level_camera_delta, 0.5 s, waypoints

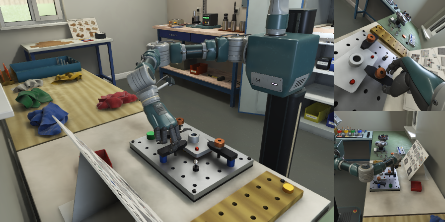R -14 427 690, 0 100 0, 61 0 -79, 40, tips 15 19 125, 24 74 126, 6 74 126, -10 41 66, -22 39 59. Base. Camera 484, -2 41 91, 100 4 0

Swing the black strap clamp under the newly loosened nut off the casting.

R497516498499502501501t500500500i500499500m500499500r500500500l500500500 B500500500
